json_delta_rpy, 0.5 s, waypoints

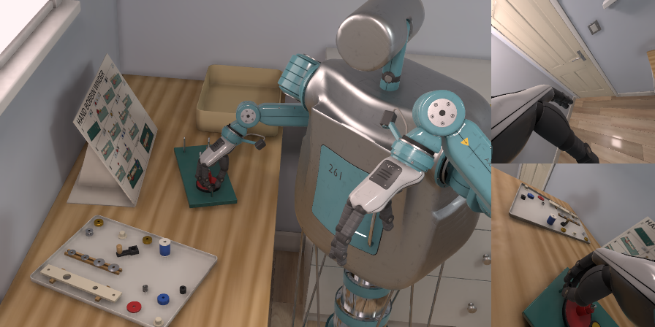R 125 -475 58, 2 3 -100, 96 -28 1, 8, tips 16 35 124, 24 58 126, 6 58 125. L 426 266 504, 0 0 -100, -100 0 0, 96, tips 15 12 123, 21 -106 124, 4 -106 125. Base. Camera 1133 766 1188, -56 -62 -55, -76 65 5

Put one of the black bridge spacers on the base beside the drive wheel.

{"right": {"position": {"x": -0.1, "y": 0.7, "z": -24.1}, "rotation": {"roll": 0.1, "pitch": 0.1, "yaw": 0.0}, "grip": 0.00, "thumb": {"thumb_x": 0.4, "thumb_y": 8.5, "thumb_z": -2.9}, "index": {"index_x": -1.2, "index_y": -5.1, "index_z": -2.4}, "middle": {"middle_x": -0.2, "middle_y": -4.9, "middle_z": -2.1}}, "left": {"position": {"x": -0.1, "y": 0.1, "z": 0.0}}}
